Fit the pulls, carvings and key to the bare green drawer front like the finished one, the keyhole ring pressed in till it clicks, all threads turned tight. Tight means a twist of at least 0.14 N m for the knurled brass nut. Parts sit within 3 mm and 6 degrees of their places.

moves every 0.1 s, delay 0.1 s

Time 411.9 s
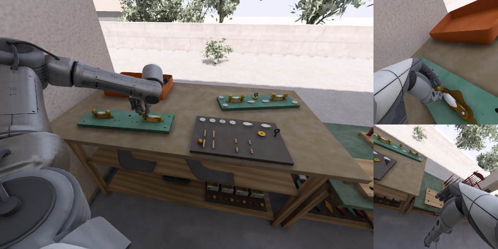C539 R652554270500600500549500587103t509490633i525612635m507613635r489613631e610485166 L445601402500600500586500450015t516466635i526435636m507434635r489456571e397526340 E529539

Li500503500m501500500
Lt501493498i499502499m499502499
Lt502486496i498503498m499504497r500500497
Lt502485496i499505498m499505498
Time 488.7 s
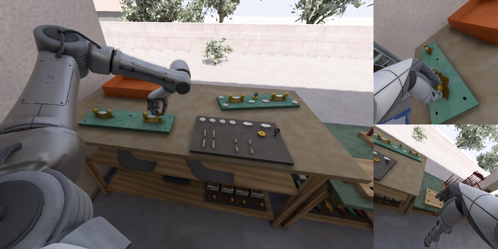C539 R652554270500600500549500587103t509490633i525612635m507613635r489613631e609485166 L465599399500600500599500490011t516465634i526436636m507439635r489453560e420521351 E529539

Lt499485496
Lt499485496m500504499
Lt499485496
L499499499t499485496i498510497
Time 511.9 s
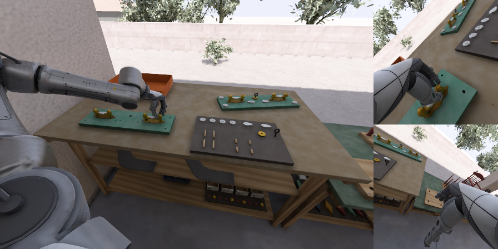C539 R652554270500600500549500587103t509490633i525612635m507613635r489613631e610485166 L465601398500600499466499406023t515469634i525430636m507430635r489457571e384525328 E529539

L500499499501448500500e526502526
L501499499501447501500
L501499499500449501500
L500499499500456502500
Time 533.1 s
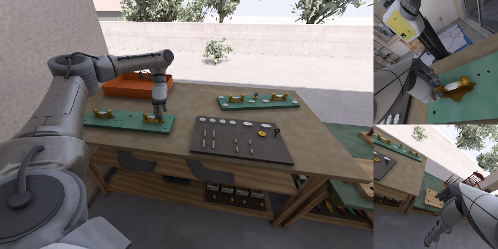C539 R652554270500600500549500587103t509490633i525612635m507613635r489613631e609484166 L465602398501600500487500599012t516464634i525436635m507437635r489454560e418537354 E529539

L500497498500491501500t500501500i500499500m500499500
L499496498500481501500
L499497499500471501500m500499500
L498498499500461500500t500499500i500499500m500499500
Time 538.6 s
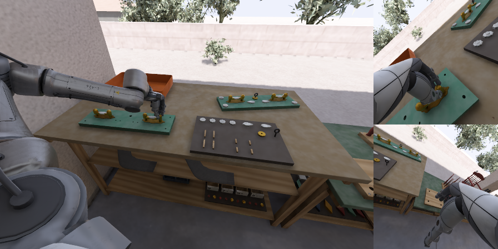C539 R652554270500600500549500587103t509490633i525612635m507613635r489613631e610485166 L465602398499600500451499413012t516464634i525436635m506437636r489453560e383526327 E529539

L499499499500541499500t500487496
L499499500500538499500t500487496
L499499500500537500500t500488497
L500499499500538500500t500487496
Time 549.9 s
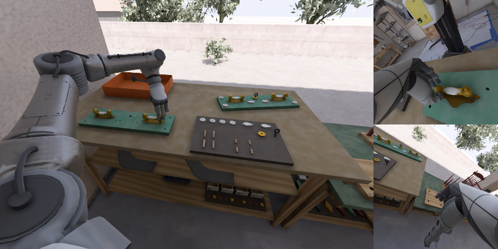C539 R652554270500600500549500587103t509490633i525612635m507613635r489613631e610484166 L465603398500600500455501589020t516467635i526432636m507432636r489457571e412535351 E529539

Lt501495500i500507500m500506500
Lt501494498i499504498m499503498
Lt502482494i498509496m499508496r500500498
Lt503471488i497513494m499513493r500500497
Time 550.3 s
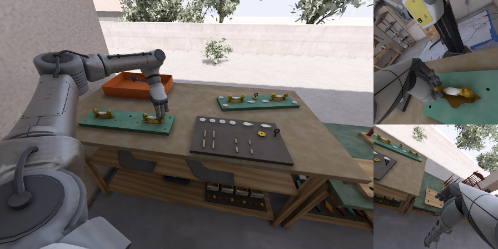C539 R652554270500600500549500587103t509490633i525612635m507613635r489613631e610484166 L465603398500600500455501589013t516465635i526437636m507435636r489457571e412535351 E529539

Lt503469487i497515494m499514493r500500497
Lt503470487i496516494m499515493r500500497
Lt503471487r500500497
Lt503471488m500513494r500500497
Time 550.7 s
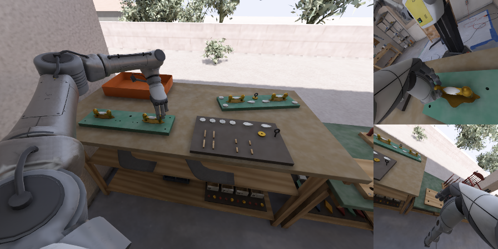C539 R652554270500600500549500587103t509490633i525612635m507613635r489613631e610484166 L465603398500600499455501589010t516463634i526437636m506437635r489457567e413535351 E529539

Lt503471487i497517493r500499497
Lt503471487r500499497
Lt502471487r500499497
L500499498501507501500t502471487
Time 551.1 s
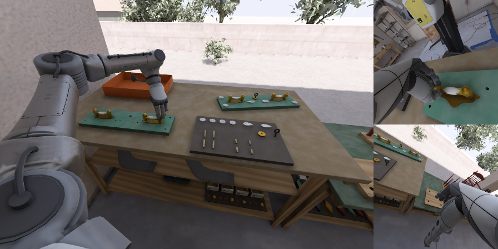C539 R652554270500600500549500587103t509490633i525612635m507613635r489613631e610484166 L465603398500600499455501589010t516463634i526437636m506436635r489456563e413535351 E529539

L500499498501518501500t502471487r500499498e516499507
L500499499500527500500t502471488
L499499499500530500500t502470487r500498499
L499499498500530500500t502471488
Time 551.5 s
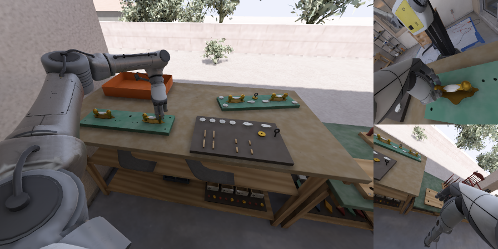C539 R652554270500600500549500587103t509490633i525612635m507613635r489613631e609484166 L465603398500600500481500598010t516463634i526436636m505437635r489454560e419536354 E529539

L499499499500530501500t502471488
L499499499500524501500t501471488
Lt501471488
Lt501471488i497519493
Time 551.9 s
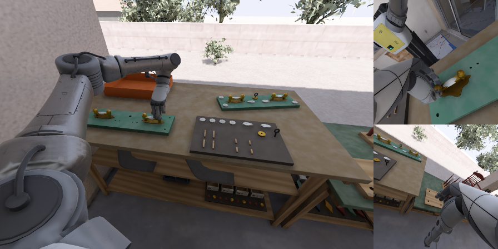C539 R652554270500600500549500587103t509490633i525612635m507613635r489613631e609484166 L465603398500600499518501598010t516463634i526436636m505437635r489453560e422537355 E529539

L499499499501501500500t501471488
Lt501471487i496519492
Lt501471487
Lt500485495i497509497m501506497
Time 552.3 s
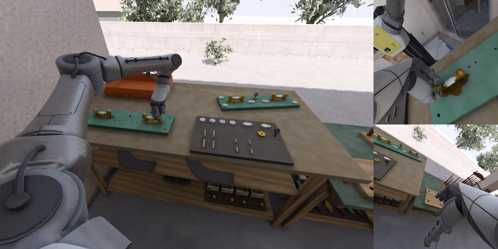C539 R652554270500600500549500587103t509490633i525612635m507613635r489613631e609484166 L465603398500600500518500598011t516463634i527435636m506437635r489453560e422537355 E529539

Lt500500501i501500500m500501500
L500499499500501500500t500501500i501500500m500499500
Li501500500
Lt500500499i500499500m500499500
Lm500499500
Lt499504500i499495500m500495500
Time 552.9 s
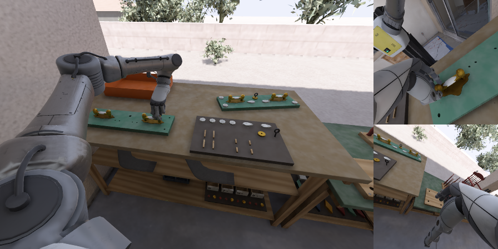C539 R652554270500600500549500587103t509490633i525612635m507613635r489613631e609484166 L465603398500600500519500598015t516465634i528433636m505435635r489453560e422537355 E529539

Lt499506500i499493499m500492500r500502505
Lt499504500i498496499m501493500
Lt500501500m501498500r500501506
Li499501500r500501506
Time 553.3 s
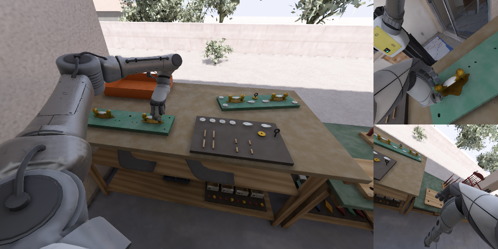C539 R652554270500600500549500587103t509490633i525612635m507613635r489613631e609484166 L465603398500600500519500598026t515470634i526428635m506428635r489455565e422537355 E529539

Lr500501505
L499498499500497500500i500501500r500501504
L498498498500493500500
L498498498501486500500e496495498
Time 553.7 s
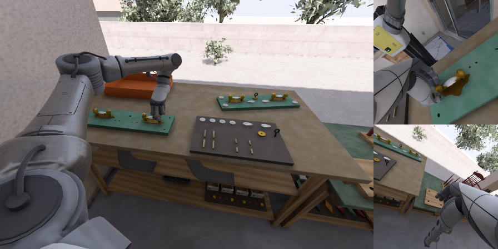C539 R652554270500600500549500587103t509490633i525612635m507613635r489613631e609484166 L464602398500600500514500599025t515470634i526429635m506429635r489456571e422537355 E529539

L499499499501478500500
L500498499500472500500
L499499499500471500500
L499499499500474499500
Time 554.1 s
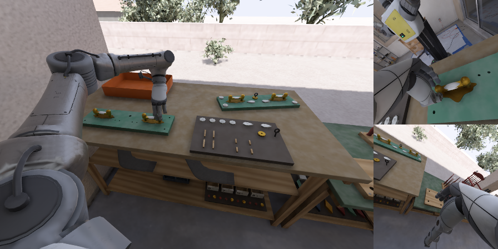C539 R652554270500600500549500587103t509490633i525612635m507613635r489613631e609484166 L464602397499600500477499597025t515470634i526429635m506429635r489456571e417535353 E529539

L499500499500481499500
L499500499500487499500
L499500500500491500500
L500499500500495500500
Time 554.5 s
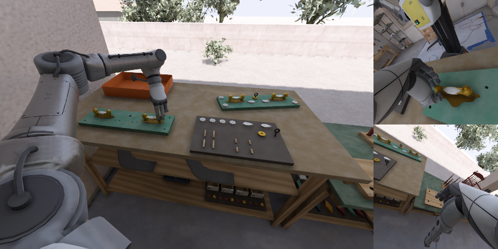C539 R652554270500600500549500587103t509490633i525612635m507613635r489613631e610484166 L464602398499600500456500590025t515470634i526429635m506429635r489456571e412535351 E529539

L500499499
hold
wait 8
L500499498
hold
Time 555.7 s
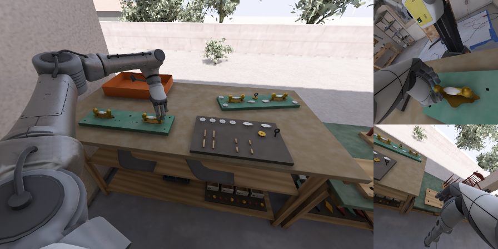C539 R652554270500600500549500587103t509490633i525612635m507613635r489613631e610484166 L464602398499600500455500589025t515470634i526429635m506429635r489456571e412535351 E529539

hold
hold
Lt500497500i500504500m500503500
Lt501496500i500505500m500504500
Li500505500m500504500
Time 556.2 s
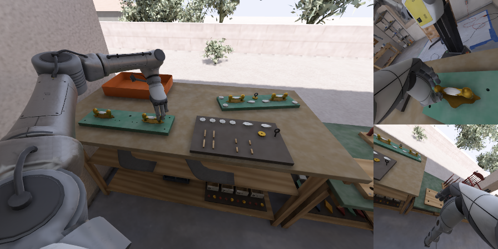C539 R652554270500600500549500587103t509490633i525612635m507613635r489613631e610484166 L464602397499600500455500589020t516467634i526432636m506431635r489456571e412535351 E529539

Lt501496500i500505500m500504500
Lt500501500i500505500m500504500
Li500501500m500504500
Lt500499500i499502499m501500500
Lt501487497i498507498m500504498r500500499
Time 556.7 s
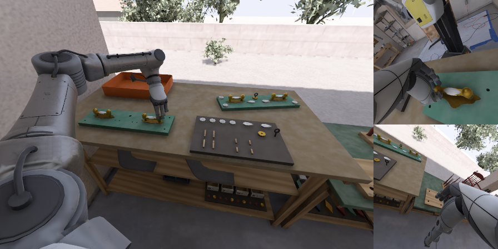C539 R652554270500600500549500587103t509490633i525612635m507613635r489613631e610484166 L464602397499600500455500589016t516467634i526436636m507435635r489456571e412535351 E529539

Lt502477492i498513495m499509495r500500497
Lt502478492m499510495
Lt502479493r500500497
Lt502480493i497512496m500509496r500500497
Lt502479493r500500497
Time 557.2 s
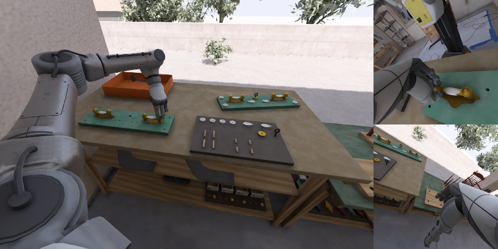C539 R652554270500600500549500587103t509490633i525612635m507613635r489613631e610484166 L464602397499600500455500589012t516465634i527437635m506436634r489456568e412535351 E529539

Lt502479493r500500497
Lt502479493r500499497
Lt501479493r500499497
L500499499500507500500t501479493r500499497e508499503
